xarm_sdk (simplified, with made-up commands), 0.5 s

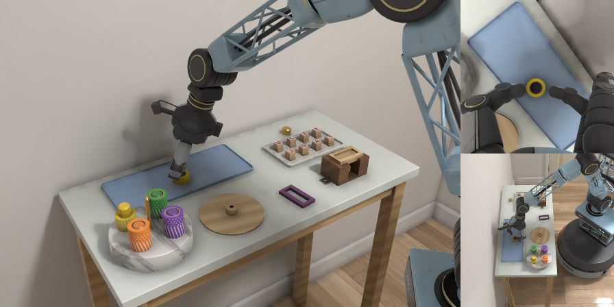R 714 -230 47, 34 -1 -94, 8 -100 4, 41, tips 0 -33 158, 30 115 165, 0 31 160, -30 125 157. Camera 368 702 676, 19 -83 -52, -98 -22 -1
arm.set_servo_cartesian([713.6, -230.2, 47.0, 177.6, -19.7, 5.4])
arm.set_gripper_position(228)
arm.move_thumb(0.0, -33.4, 158.2)
arm.move_index(30.3, 115.4, 164.8)
arm.move_middle(0.0, 30.8, 159.9)
arm.move_ring(-30.3, 124.6, 157.1)

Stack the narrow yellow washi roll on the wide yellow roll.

arm.set_servo_cartesian([712.9, -229.3, 37.8, 177.6, -19.9, 5.2])
arm.set_gripper_position(229)
arm.move_thumb(0.0, -33.4, 158.3)
arm.move_index(30.3, 121.7, 159.7)
arm.move_middle(0.0, 30.9, 159.8)
arm.move_ring(-30.3, 124.3, 157.6)
